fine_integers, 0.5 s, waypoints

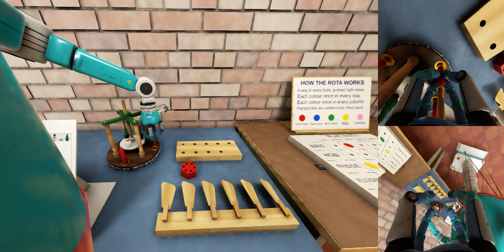R 299 -299 1256, 11 40 -91, -87 48 11, 40, tips 0 -26 123, 27 0 123, 0 27 123, -27 0 123. L 350 506 863, 0 -3 -100, 81 -59 1, 9, tips 0 11 123, 11 0 123, 0 -12 123, -12 0 123. Base. Head 46 28. Camera 139 65 1166, 61 64 -47, 72 -70 0
29886,-29890,125610,-13985,24346,4357,3967,0,-2640,12336,2665,0,12297,0,2667,12298,-2683,0,12289,35038,50635,86270,27781,14121,-282,936,0,1113,12337,1126,0,12313,0,-1164,12344,-1166,0,12325,0,0,0,8019,4871

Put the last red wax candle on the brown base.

29905,-29853,125614,-13986,24350,4354,3983,0,-2648,12335,2718,0,12293,0,2675,12293,-2692,0,12284,35012,50626,86097,27780,14113,-308,2630,0,1992,12307,1955,0,12302,0,-1997,12337,-2008,0,12320,0,3,1,8015,4871
